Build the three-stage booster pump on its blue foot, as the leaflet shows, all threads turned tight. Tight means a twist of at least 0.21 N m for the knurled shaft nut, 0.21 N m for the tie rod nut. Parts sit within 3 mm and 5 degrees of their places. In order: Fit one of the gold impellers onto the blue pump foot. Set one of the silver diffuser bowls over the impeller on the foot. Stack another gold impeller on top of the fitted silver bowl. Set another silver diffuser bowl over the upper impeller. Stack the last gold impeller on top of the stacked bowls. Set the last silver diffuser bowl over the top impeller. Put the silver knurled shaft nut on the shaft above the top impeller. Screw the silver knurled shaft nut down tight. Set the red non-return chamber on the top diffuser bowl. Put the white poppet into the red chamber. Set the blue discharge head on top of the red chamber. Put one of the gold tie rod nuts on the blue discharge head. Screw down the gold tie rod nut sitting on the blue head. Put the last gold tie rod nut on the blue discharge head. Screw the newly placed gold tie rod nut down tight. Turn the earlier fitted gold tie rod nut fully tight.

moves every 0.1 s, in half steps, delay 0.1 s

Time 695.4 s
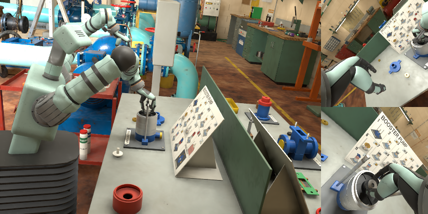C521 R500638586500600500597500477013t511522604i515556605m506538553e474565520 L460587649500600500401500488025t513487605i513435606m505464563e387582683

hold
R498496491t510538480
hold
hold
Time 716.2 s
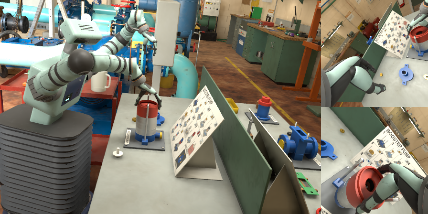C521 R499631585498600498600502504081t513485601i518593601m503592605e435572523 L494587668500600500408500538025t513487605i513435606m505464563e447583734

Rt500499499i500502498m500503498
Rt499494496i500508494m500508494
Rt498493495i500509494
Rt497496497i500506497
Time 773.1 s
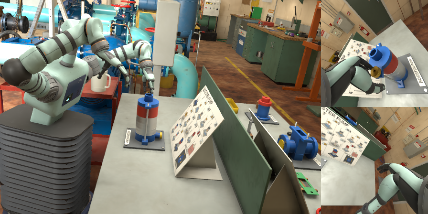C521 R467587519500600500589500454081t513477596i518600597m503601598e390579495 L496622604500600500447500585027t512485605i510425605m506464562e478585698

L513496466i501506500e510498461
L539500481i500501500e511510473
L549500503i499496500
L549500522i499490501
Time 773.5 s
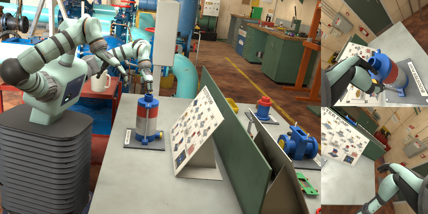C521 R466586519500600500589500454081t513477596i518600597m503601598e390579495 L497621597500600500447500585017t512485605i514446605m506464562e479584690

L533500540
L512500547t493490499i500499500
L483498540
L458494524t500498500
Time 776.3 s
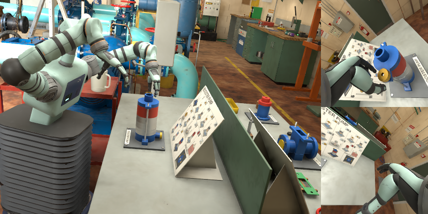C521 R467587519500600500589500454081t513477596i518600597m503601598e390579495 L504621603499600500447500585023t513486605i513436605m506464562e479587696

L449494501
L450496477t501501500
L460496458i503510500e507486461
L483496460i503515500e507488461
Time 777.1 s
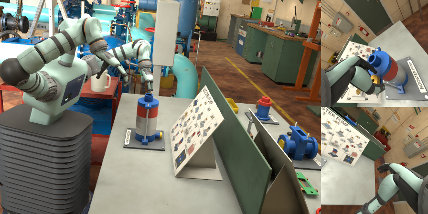C521 R466587519500600500589500454081t513477596i518600597m503601598e389578495 L497621600500600500447500585021t513485604i513439605m506464562e479585694

hold
hold
hold
L478498489
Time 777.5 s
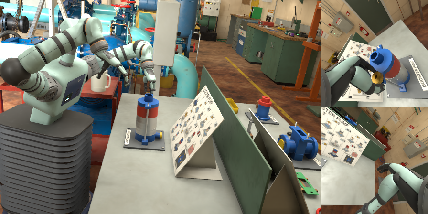C521 R466587519500600500589500454081t513477596i518600597m503601598e389578495 L498621601500600500447500585022t513485604i512437605m506464562e479585695

L465498477500500497500
L493496475
L527498483500500500500
L547500503
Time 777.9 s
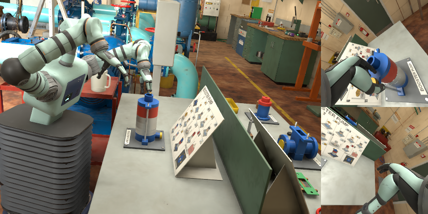C521 R466587519500600500589500454081t513477596i518600597m503601598e389578495 L495621597501600500447500585019t513485604i513442605m506464562e479584691

L551502521i500491501
L536500538t494495500
L514500548t492489500i500499500
L485498541t497493500
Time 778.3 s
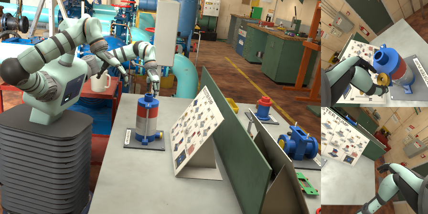C521 R466587519500600500589500454081t513477596i518600597m503601598e389578495 L504621601500600500447500585027t515490604i513436605m506464562e480587693

L459496526t500498500
L448494499t501501500
L451496478
L463498461i503509500
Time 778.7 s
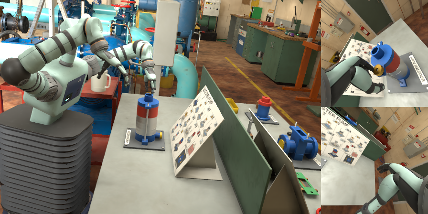C521 R466587519500600500589500454081t513477596i518600597m503601598e389578495 L498621606501600500447501584025t512484604i510429605m506464562e478586699

L482496456i503514500
L513496466i501507500
L537498482i500501500
L549500503
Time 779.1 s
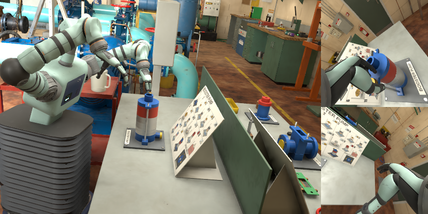C521 R466586519500600500589500454081t513477596i518600597m503601598e389578495 L494621598501600500447500585021t512485604i513438605m506464562e479584691

L551502521i499490501
L535500539
L514500548t493489499i500498500
L485498541
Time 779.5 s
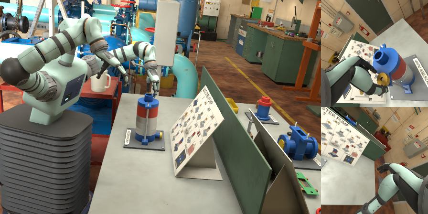C521 R466587519500600500589500454081t513477596i518600597m503601598e389578496 L504621601500600500447500585026t514489605i513437605m506464562e480587693

L459496526t500498500i500501500
L448494499
L450496477
L461496459
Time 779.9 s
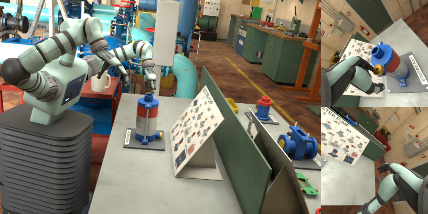C521 R466587519500600500589500454081t513477596i518600597m503601598e389578495 L498621606501600500446501584025t512484604i510429605m506464562e478586699

L482496456i503514500
L513496466i501506500
L539498481i500501500
L551500505i499495500
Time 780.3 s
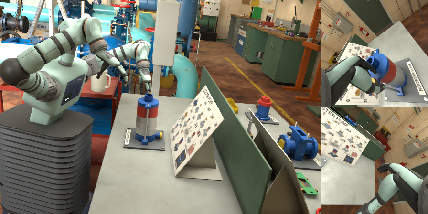C521 R466586519500600500589500454081t513477596i518600597m503601598e389578495 L495621597501600501447500585019t513484604i513442605m506464562e479585691

L549502522i499490501e502512512
L535500539t494496499
L515500547t492490499i500499500
L483498540
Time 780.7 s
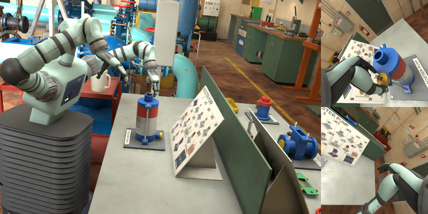C521 R466587519500600500589500454081t513477596i518600597m503601598e390579496 L504621601500600500447500585026t515489605i513437605m506464562e480587693

L458496524t499498500
L449494501t501500501
L451496478
L461498459t501501500i503509500
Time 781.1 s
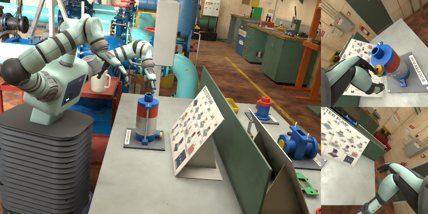C521 R466587519500600500589500454081t513477596i518600597m503601598e389579495 L498621606501600500446501584025t512484604i510429605m506464562e477586699

L482496456i503514500
L513496466i501507500
L537498482i500501500
L549500503i499495500
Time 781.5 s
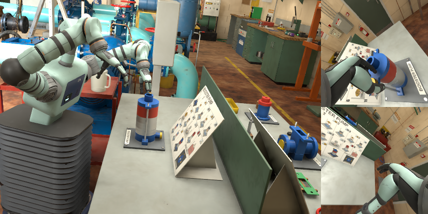C521 R466586519500600500589500454081t513477596i518600597m503601598e389579495 L495621597501600501447500585019t513484604i514442605m506464562e479584691

L551502521i499490501
L535500539t494496500
L514500548t492489500i500499500
L483498540
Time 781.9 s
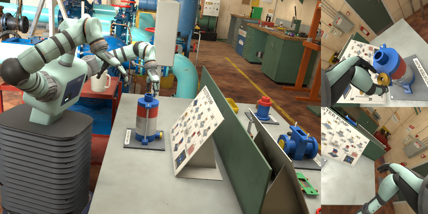C521 R466587519500600500589500454081t513477596i518600597m503601598e390579496 L504621601500600500447500585027t515489605i513436605m506464562e480587693

L458496524t500498500
L449494501
L451496478t501501500
L461496459i503509500
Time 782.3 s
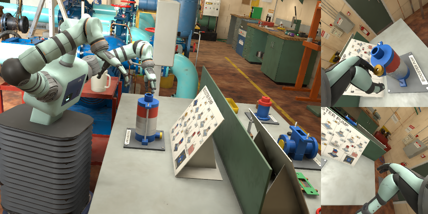C521 R466587519500600500589500454081t513477596i518600597m503601598e389579495 L498621606501600500446501584025t512484605i510429605m506464562e478586699

L483496460i503514500
L514496489i501506500
L537498516i500501500
L529500520
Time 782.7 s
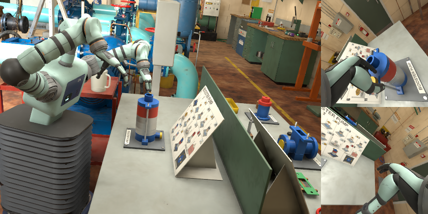C521 R466587519500600500589500454081t513477596i518600597m503601598e389579495 L495621599501600501447500585020t513484605i513439605m506464562e479585693

Li499498500
hold
hold
hold
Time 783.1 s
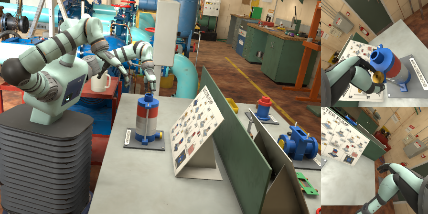C521 R466587519500600500589500454081t513477596i518600597m503601598e389579495 L499622601500600500447500585021t513484605i513437605m506464562e479586695

L501474504t500503500i500497500
L507452512t500504500i500496500
L526456535t500504500
L544472557
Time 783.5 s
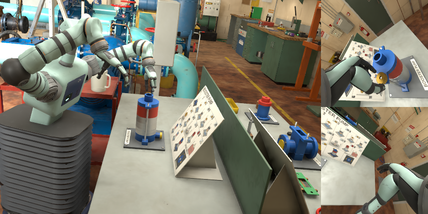C521 R466587519500600500589500454081t513477596i518600597m503601598e389579495 L500616602500600500447500585024t512486605i512435605m506464562e478584695

L557504570
L562530576
L562542576e493534545
L562542573
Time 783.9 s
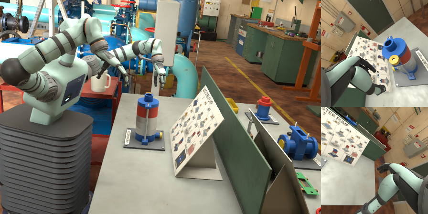C521 R466587519500600500589500454081t513477596i518600597m503601598e389579495 L512617616500600500447500585027t512488605i512433605m506464562e477589704

L560542573
L560542573500498500500
L561542574
L562542573
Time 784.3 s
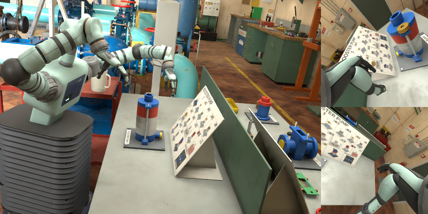C521 R466587519500600500589500454081t513477596i518600597m503601598e389579495 L526627632500600500447500585027t512488605i512433605m506464562e475596713

L561542571
L560542573
L560542573
L560542573
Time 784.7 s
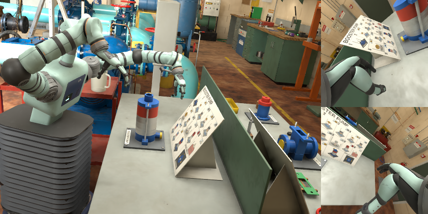C521 R466587519500600500589500454081t513477596i518600597m503601598e389579495 L541637648500600499447500585027t512488605i512433605m506464562e475604716

L561542571
L560544570
L554548562
L543552550
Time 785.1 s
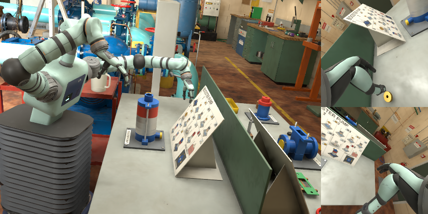C521 R466587519500600500589500454081t513477596i518600597m503601598e389579495 L553646663500600499447500585027t512488605i512433605m506464562e477611713

L524548529e514522473
L506538511
L500518503
hold
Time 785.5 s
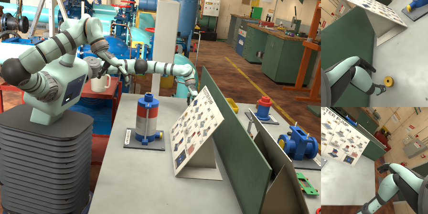C521 R466587519500600500589500454081t513477596i518600597m503601598e389579495 L561659672500600500447500585027t512488605i512433605m506464562e480616709

hold
hold
hold
L496496498
L495496497
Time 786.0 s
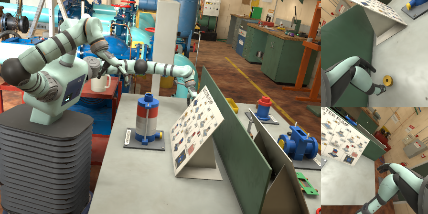C521 R466587519500600500589500454081t513477596i518600597m503601598e389579495 L561660672500600500446500584027t512488605i512433605m506464562e480617709

hold
L497496500
hold
hold
L496518498
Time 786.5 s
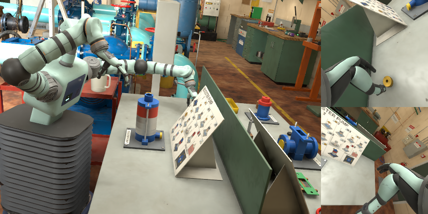C521 R466587519500600500589500454081t513477596i518600597m503601598e389579495 L561659672500600500446500584027t512488605i512433605m506464562e480617709

L494540499
L494544499
L496538498
L497528500
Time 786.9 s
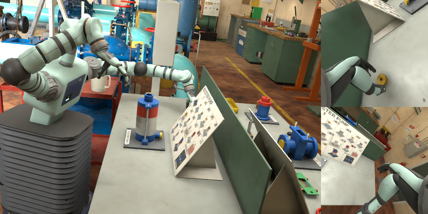C521 R466587519500600500589500454081t513477596i518600597m503601598e389579495 L561667671500600500447500585027t512488605i512433605m506464562e480620709

L497518503
L496508501
hold
hold
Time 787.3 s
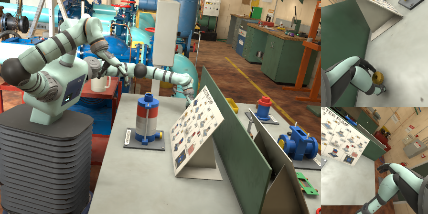C521 R466587519500600500589500454081t513477596i518600597m503601598e389579495 L561672671500600500446500584027t512488605i512433605m506464562e479623709

Lt500496500i500503500
Lt500494500i500505500
hold
Lt500495500i500505500
Lt500496500i500505500
Lt500496500i500505500
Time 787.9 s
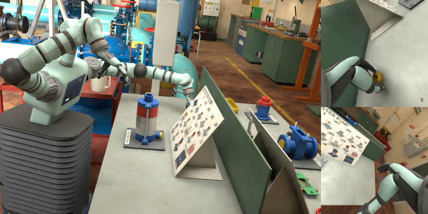C521 R466587519500600500589500454081t513477596i518600597m503601598e389579495 L561672671500600500446500584019t513483605i512438605m506464562e479623709

Lt500496500i500505500
Lt500500499i500501500
Lt500495499i501506499m500500499
Lt501490497i502511497m500500497
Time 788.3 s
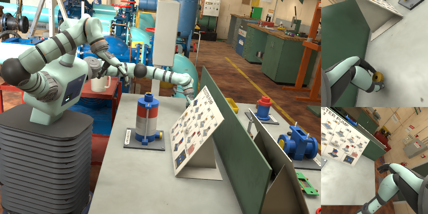C521 R466587519500600500589500454081t513477596i518600597m503601598e389579495 L561672671500600500446500584016t513481605i512441606m506464562e479623709

Lt501486497i502514496
Lm500500497
Lt501486497m500500497
hold
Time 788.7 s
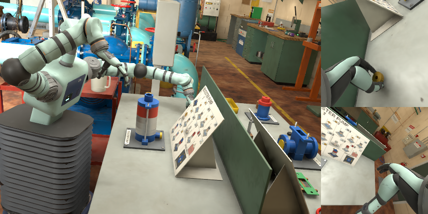C521 R466587519500600500589500454081t513477596i518600597m503601598e389579495 L561672671500600500446500584014t513480604i513443605m506463559e479623709

Lm500500497
L497492500
L496470498500498500500
L492446491m500500498
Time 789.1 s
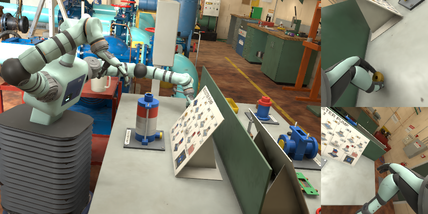C521 R466587519500600500589500454081t513477596i518600597m503601598e389579495 L561671671500600500446500584013t513479604i513443605m506463556e479623709

L481426474500496500500
L469416456500492500500
L461422439500488500500m500499498e492450512
L455434426500484500500
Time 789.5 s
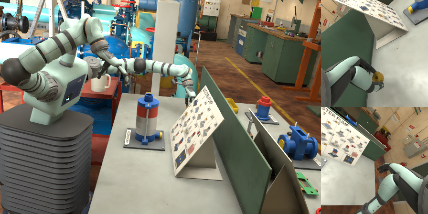C521 R466587519500600500589500454081t513477596i518600597m503601598e389579495 L556655664500600500442500582013t512479604i513443605m506463554e478615713

L450440420498484501500
L448442418498484501500
L450444417498484501500
L450444417498484501500
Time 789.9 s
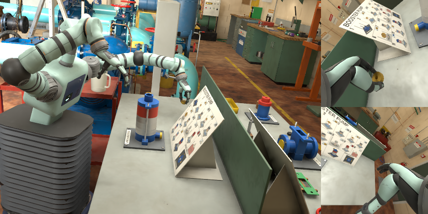C521 R466587519500600500589500454081t513477596i518600597m503601598e389579495 L546643646500600500432500574014t512479604i513443605m506462553e476605713

L448442418500484500500
L448442418500484500500e510452456
L451444418498484501500
L451442418498484501500
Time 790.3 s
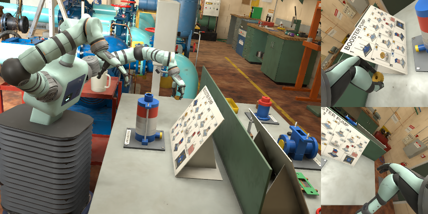C521 R466587519500600500589500454081t513477596i518600597m503601598e389579495 L535631627500600500424500565014t512479604i513443605m506462553e478595706

L450442420498484501500
L450442420500484500500
L450444420500484500500
L450444420497484500500
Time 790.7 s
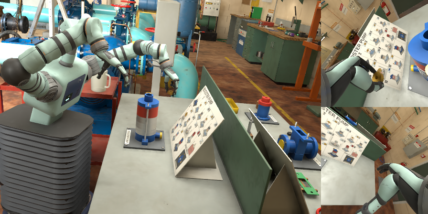C521 R466587519500600500589500454081t513477596i518600597m503601598e389579495 L524618609500600500416500555014t512479604i513443605m506462553e479585693

L450444420499484498500
L450442420500484500500
L450444420500484500500
L448448418499484498500
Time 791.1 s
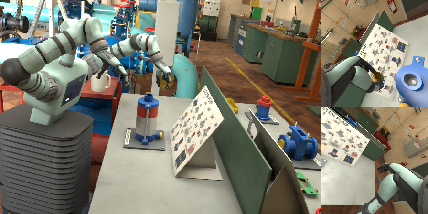C521 R466587519500600500589500454081t513477596i518600597m503601598e389579495 L513607590500600500410500544014t512479604i513443605m506462553e476574676

L447466417499484498500t503486497
L450494420500484500500
L462536441498488501500
L476568465497494500500
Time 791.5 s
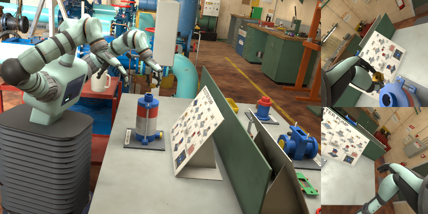C521 R466587519500600500589500454081t513477596i518600597m503601598e389579495 L502603572500600501405500532014t514479605i513443605m506462553e468568655

L490568488
L496548501t500487496e509514495
L497522505
L497502503
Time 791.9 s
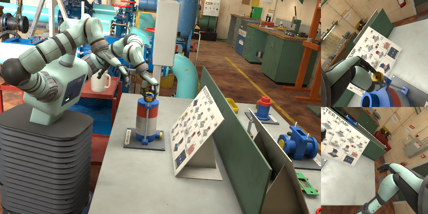C521 R467587519500600500589500454081t513477596i518600597m503601598e390578496 L500616569500600500405500531014t514479605i513443605m506462553e469571651

hold
hold
hold
L498496504
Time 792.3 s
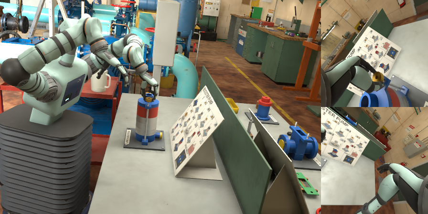C521 R466587519500600500589500454081t513477596i518600597m503601598e389578496 L500617568500600500405500531014t513479604i513443605m506462553e470572651

L498496507
L499496508
hold
hold
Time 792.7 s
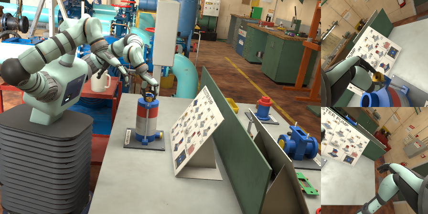C521 R466587519500600500589500454081t513477596i518600597m503601598e389578496 L501617569500600500405500531014t513479604i513443605m506462553e470571652

hold
L497498503502498499500
L496502501504498499500
L496506501503500500500
L496506501
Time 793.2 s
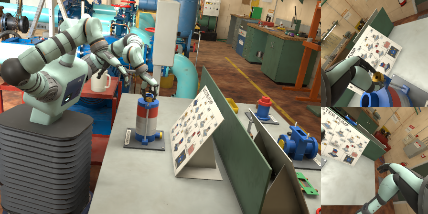C521 R466587519500600500589500454081t513477596i518600597m503601598e389578496 L500617569500600501405500530014t513479604i513443605m506462553e469571651

L497506503
L498506504
L498506504
L497504503
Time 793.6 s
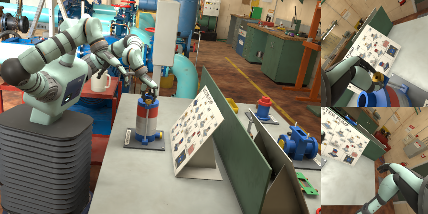C521 R466587519500600500589500454081t513477596i518600597m503601598e390578496 L500620569500600502405499530014t513479604i513443605m506462553e470572651

L497502503
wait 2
Lt500491498i501509498
Lt500497500i500503500
Lt500501500i500499500
Lt500501500i500499500
Lt500502500i500498500
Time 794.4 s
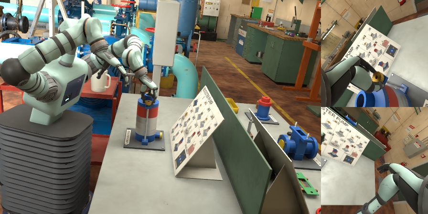C521 R466587519500600500589500454081t513477596i518600597m503601598e390578496 L500621569500600502405499530016t513481604i512441605m506462553e470573651

L500498503t500503500i500498500
Lt500503500i500497500
Li500498500
Lm500501503
Li500499500m500501506
